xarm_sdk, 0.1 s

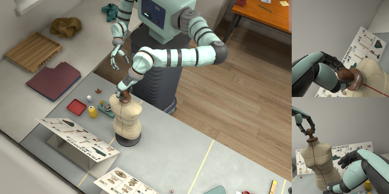R 382 105 402, 3 83 -56, 100 -4 0, 50, tips 13 8 105, 17 71 105, 3 70 105. L 521 294 484, -1 1 -100, -99 10 1, 22, tips 13 -22 104, 21 -59 106, 5 -56 105. Base. Camera 817 707 1263, -38 -37 -85, -73 68 3
right.set_servo_cartesian([382.5, 105.2, 402.3, 179.9, -56.1, 88.0])
right.set_gripper_position(525)
right.move_thumb(12.7, 8.0, 104.7)
right.move_index(17.4, 70.5, 105.4)
right.move_middle(3.1, 70.3, 105.3)
left.set_servo_cartesian([520.9, 294.2, 484.1, 179.3, 0.3, -95.9])
left.set_gripper_position(236)
left.move_thumb(13.4, -22.3, 104.1)
left.move_index(20.5, -58.6, 105.9)
left.move_middle(4.6, -55.7, 104.7)
base.move(0.0, 0.0, 0.0)

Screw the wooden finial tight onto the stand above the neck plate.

right.set_servo_cartesian([382.6, 105.0, 402.2, 179.8, -56.1, 88.1])
right.set_gripper_position(529)
right.move_thumb(12.7, 8.4, 104.7)
right.move_index(17.8, 70.1, 105.4)
right.move_middle(3.1, 70.4, 105.4)
left.set_servo_cartesian([522.0, 293.5, 483.3, 179.5, -0.3, -122.2])
left.set_gripper_position(80)
left.move_thumb(12.7, -30.6, 102.1)
left.move_index(19.5, -50.0, 103.9)
left.move_middle(5.2, -51.9, 103.4)
